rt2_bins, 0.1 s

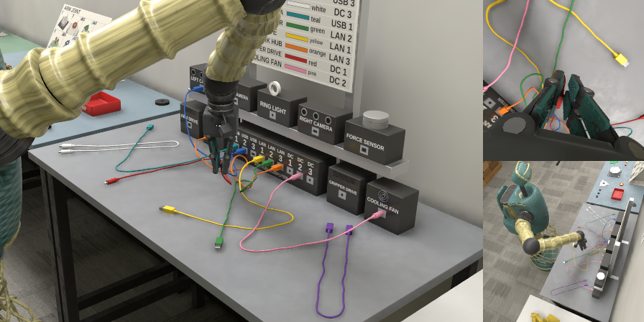R 638 -211 114, 7 6 -100, -62 79 1, 11. Camera -379 -1265 751, 66 64 -39, 70 -71 1

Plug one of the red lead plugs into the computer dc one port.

0 137 123 125 128 128 106 255
